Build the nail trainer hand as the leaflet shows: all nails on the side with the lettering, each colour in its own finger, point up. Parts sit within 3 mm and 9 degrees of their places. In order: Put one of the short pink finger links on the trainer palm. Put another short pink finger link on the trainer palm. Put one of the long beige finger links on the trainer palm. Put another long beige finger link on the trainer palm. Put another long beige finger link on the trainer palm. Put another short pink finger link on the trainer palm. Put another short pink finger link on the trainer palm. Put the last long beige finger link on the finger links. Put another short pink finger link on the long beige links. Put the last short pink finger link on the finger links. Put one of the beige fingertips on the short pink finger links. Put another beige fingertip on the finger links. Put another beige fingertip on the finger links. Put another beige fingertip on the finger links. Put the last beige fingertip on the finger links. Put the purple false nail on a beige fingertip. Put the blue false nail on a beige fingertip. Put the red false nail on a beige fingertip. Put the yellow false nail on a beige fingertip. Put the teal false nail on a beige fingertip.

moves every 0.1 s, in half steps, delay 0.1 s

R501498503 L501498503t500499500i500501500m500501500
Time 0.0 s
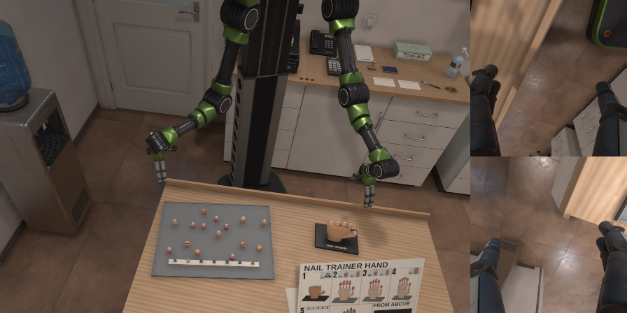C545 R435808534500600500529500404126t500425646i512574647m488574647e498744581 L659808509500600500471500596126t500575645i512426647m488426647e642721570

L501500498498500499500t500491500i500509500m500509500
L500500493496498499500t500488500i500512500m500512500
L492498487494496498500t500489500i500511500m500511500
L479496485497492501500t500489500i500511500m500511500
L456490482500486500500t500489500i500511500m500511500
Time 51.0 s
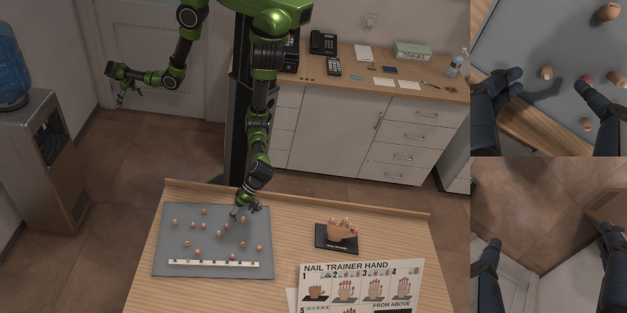C545 R370828687500600500427500432126t500425646i512574647m488574647e440764652 L529811476500600500421500439069t500544646i512458646m488457646e543768572

L504514501500498500500t500488500i500512500m500512500
L504524501t500488500i500512500m500512500
L504530501499498502500t500488500i500512500m500512500
L503530499499498502500t500488500i500512500m500512500
L503526499t500488500i500512500m500512500
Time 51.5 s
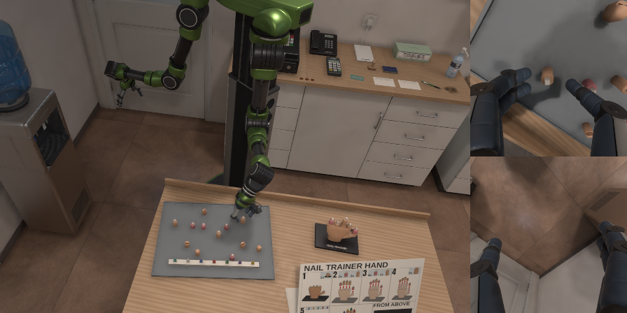C545 R370828687500600500427500432126t500425646i512574647m488574647e440764652 L529815476500600500421500439043t500530646i512471646m488470646e543768572

L502518501t500487500i500512500m500512500
L502510501t500489500i500511500m500511500
Lt500495498i500504499m500504499
Lt500497500i500502500m500502500
Lt500496499i500503499m500503499
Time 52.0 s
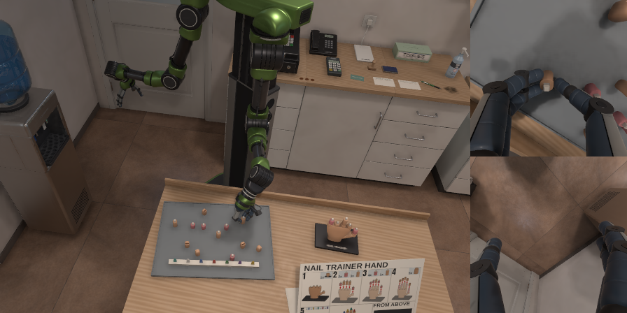C545 R370828687500600500427500432126t500425646i512574647m488574647e440764652 L529818476500600500422500438014t500515645i512485646m488484646e543768573

L503500499t500490497i500508498m500508498
Lt500484492i500513495m500513495
Lt500484492
Lt500486494
L502498501t500488495
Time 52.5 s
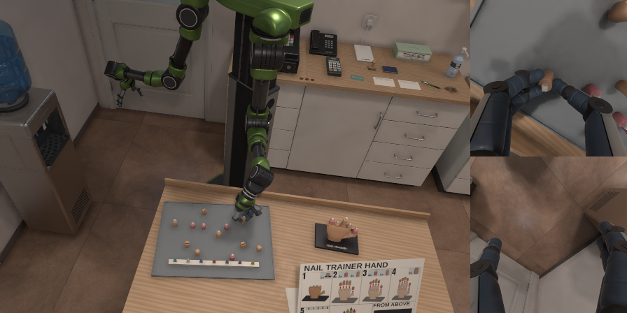C545 R370828687500600500427500432126t500425646i512574647m488574647e440764652 L529818476500600500422500438009t500512644i512486646m488486646e543768573

L502486501
L502470501
L504454501
L510448500
L525452495500496500500
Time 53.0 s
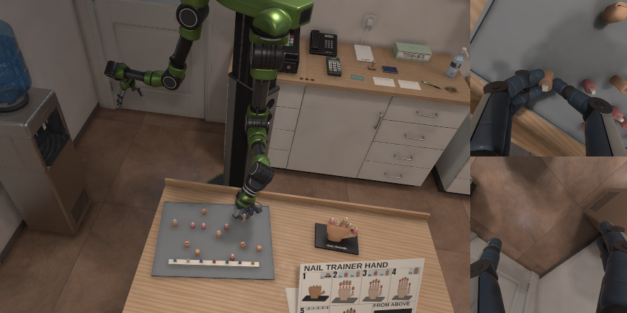C545 R370828687500600500427500432126t500425646i512574647m488574647e440764652 L529813476500600500422500438009t500512644i512486646m488486646e543768573

L545458492501492498500
L575462486503486499500
L603460481503482499500
L632456475501478498500
L653450472501474498500
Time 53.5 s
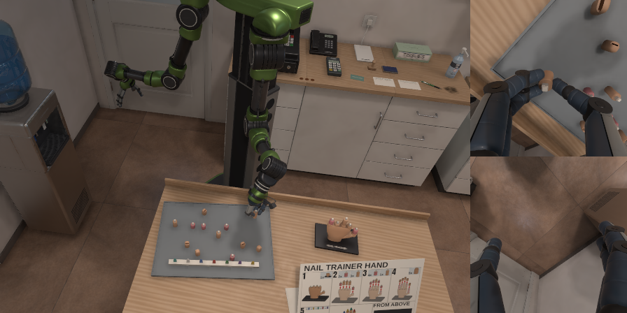C545 R370828687500600500427500432126t500425646i512574647m488574647e440764652 L543804473500600500427500431009t500512644i512486646m488486646e542768569

L667446470501472498500
L671444470501470498500
L674442470502470497500
L675442468502470497500
L677442469502470497500
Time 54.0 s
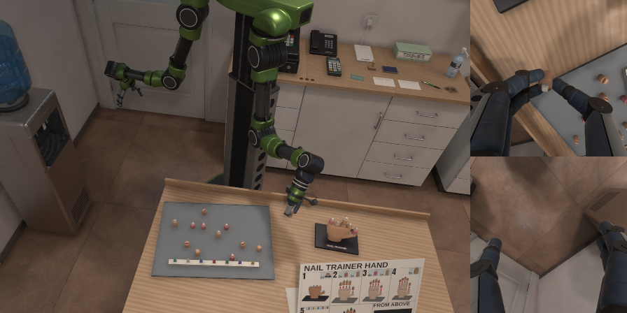C545 R370828687500600500427500432126t500425646i512574647m488574647e440764652 L579792467500600501443501418009t500512644i512486646m488486646e548768553

L675442468502470497500
L674442470502470497500
L669444471501470498500
L652448474501474498500
L631456479501476498500
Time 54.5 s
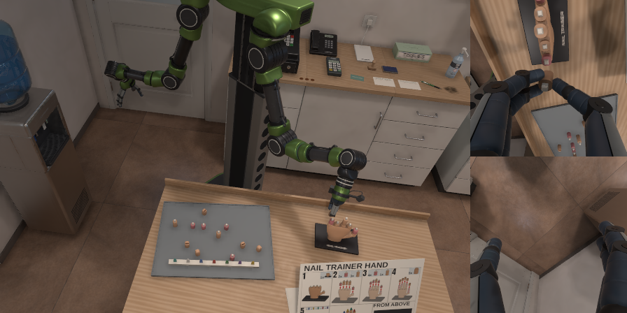C545 R371828687500600500427500432126t500425646i512574647m488574647e440764652 L617780461500600503463503407009t500512644i512486646m488486646e568761535

L599474483501482498500
L570496490499488497500
L541526494499494497500
L520550499t500489496i500513495
L507560500
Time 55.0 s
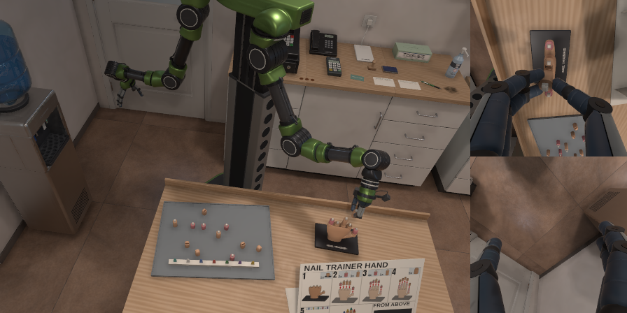C545 R371828687500600500427500432126t500425646i512574647m488574647e440764652 L635778458501600504474504404009t500512644i512486646m488486646e581753528

L502556501
L499536502
hold
Li500511495m500510496
Lt500489496i500511496
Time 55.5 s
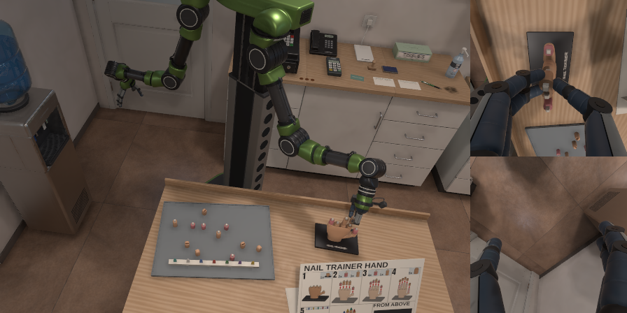C545 R371828687500600500427500432126t500425646i512574647m488574647e440764652 L635787458501600504474504404009t500513645i512487646m488487646e579755530

Li500510496
L502500501t500490496
hold
Lm500509497
hold
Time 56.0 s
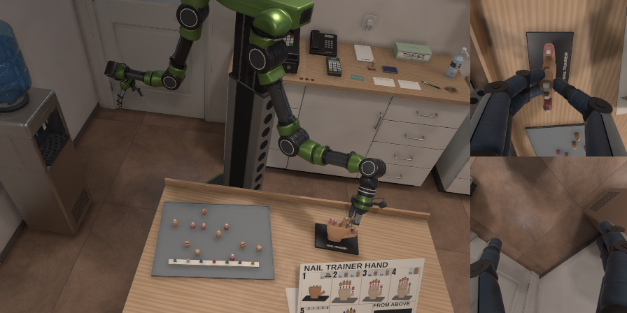C545 R371828687500600500427500432126t500425646i512574647m488574647e440764652 L635788458501600504474504404009t500513645i512487646m488487646e579755530

hold
L499498504
Lt500491496
hold
hold
L499498502500498500500
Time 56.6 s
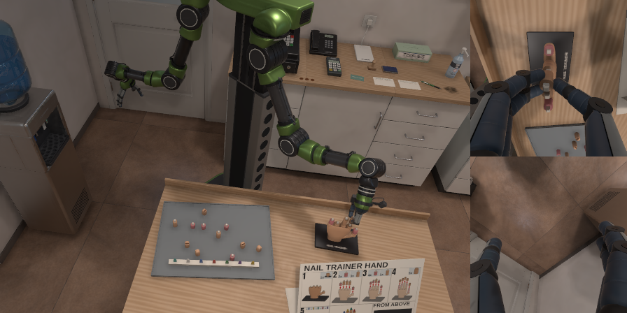C545 R371828687500600500427500432126t500425646i512574647m488574647e440764652 L635787458501600504474504404009t500513645i512487646m488487646e579755530

L499498502502496501500t500489496
L499502502503494499500
L500506500503494499500
L500512500
L501516503
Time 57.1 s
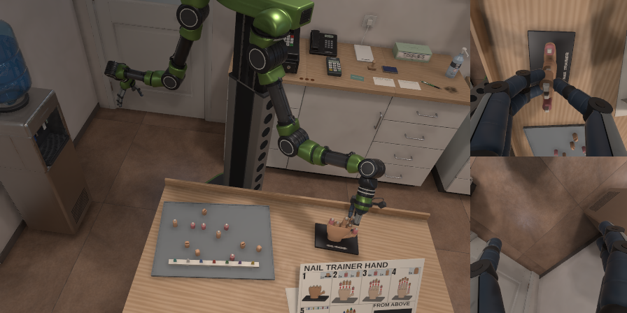C545 R371828687500600500427500432126t500425646i512574647m488574647e440764652 L635788458501600505477505403009t500513645i512487646m488487646e578755530

L501518503500498500500
L501518503
L502516501
L501514503
Lt500490497
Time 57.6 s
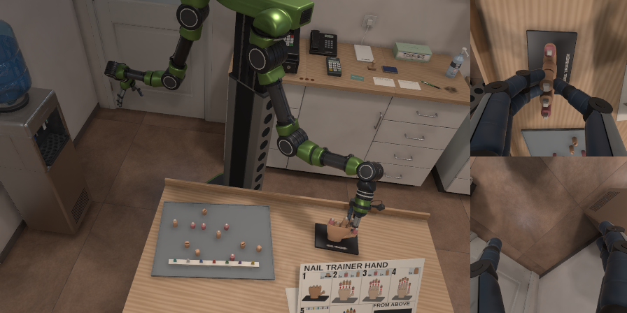C545 R371828687500600500427500432126t500425646i512574647m488574647e440764652 L635792458501600505478505403009t500513645i512487646m488487646e578756530

L501504503
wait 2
L502500501t500495498i500505498m500504498
L502498501t500501500i500501500m500501500
L502496501t500502500i500499500m500499500
L501490503t500503500i500497500m500497500
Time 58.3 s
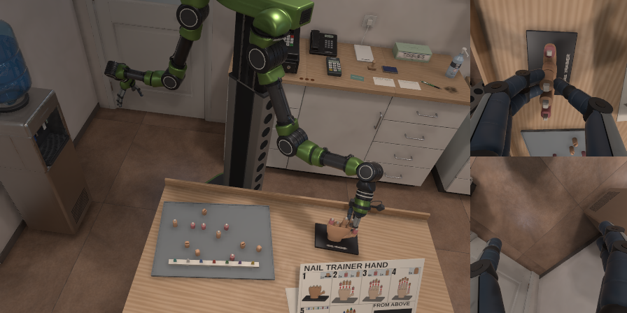C545 R371828687500600500427500432126t500425646i512574647m488574647e440764652 L635792458501600505478505403011t500515645i512486646m488486646e578756530

L499470502t500503500i500496500m500496500
L499446502t500508500i500491500m500491500
L497428501t500516500i500484500m500484500
L493424503500502500500t500522500i500478500m500478500
L482442502500504500500t500520500i500480500m500480500
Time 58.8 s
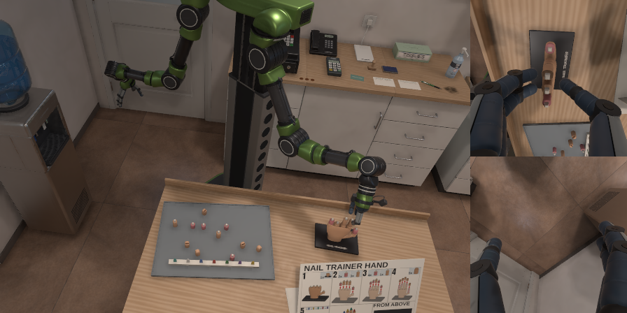C545 R371828687500600500427500432126t500425646i512574647m488574647e440764652 L634783458501600505478505403036t500527646i512474646m488474646e579755529

L464468502500508500500t500513500
L438496501500512500500
L413514503499516502500
L383528504499522502500
L360536505499528502500
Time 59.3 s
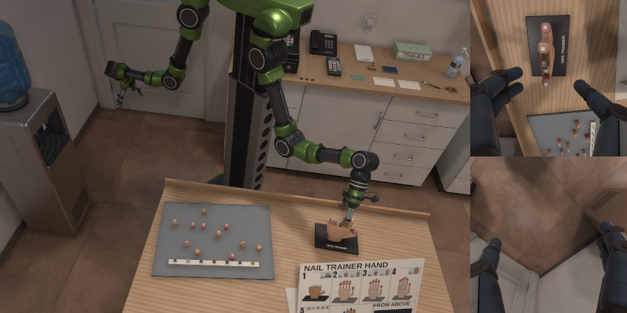C545 R371828687500600500427500432126t500425646i512574647m488574647e440764652 L622779458502600504470505405069t500544646i512458646m488458646e575756530

L341542505499532502500
L331544505499534502500
L327546504499534502500
L324546505498534503500
L324546505498534503500
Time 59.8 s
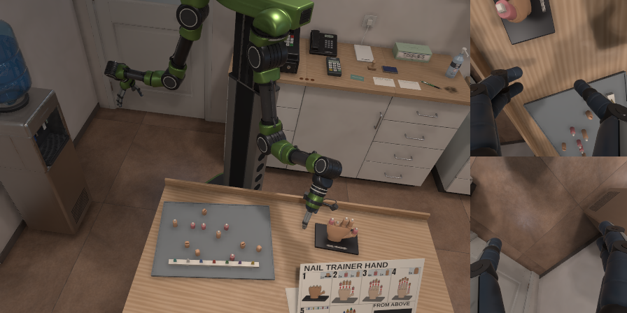C545 R370828687500600500427500432126t500425646i512574647m488574647e440764652 L587789457503600503448504415069t500544646i512458646m488458646e557764539

L324546505498534503500
L324548505498534503500
L324548505498534503500
L325548503499534504500
L325546503499534504500
